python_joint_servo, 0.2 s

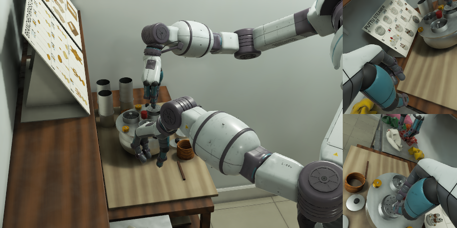R joints 63 30 -43 89 79 -82 -43, 713 -77 196, 0 1 -100, 12 99 0, 0, tips 21 43 153, 24 70 156, 9 55 81. L joints 54 63 -44 111 65 -61 11, 660 304 206, 0 0 -100, -87 49 0, 33, tips 22 -31 153, 34 -84 155, 9 -84 154. Torso joints 539. Base. Camera 452 1608 1174, 10 -85 -52, -99 -12 1
right.servo_j([1.097, 0.532, -0.749, 1.557, 1.383, -1.428, -0.745])
right.gripper.move(0.000)
right.move_thumb(0.021, 0.043, 0.153)
right.move_index(0.024, 0.070, 0.156)
right.move_middle(0.009, 0.055, 0.081)
left.servo_j([0.941, 1.096, -0.766, 1.940, 1.126, -1.058, 0.184])
left.gripper.move(0.033)
left.move_thumb(0.022, -0.031, 0.153)
left.move_index(0.034, -0.084, 0.155)
left.move_middle(0.009, -0.084, 0.154)
torso.move(0.539)
base.move(0.000, 0.000, 0.000)

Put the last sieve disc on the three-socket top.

right.servo_j([1.092, 0.530, -0.751, 1.554, 1.380, -1.422, -0.750])
right.move_thumb(0.022, 0.051, 0.151)
right.move_index(0.025, 0.062, 0.153)
left.move_index(0.034, -0.085, 0.155)
left.move_middle(0.009, -0.084, 0.155)
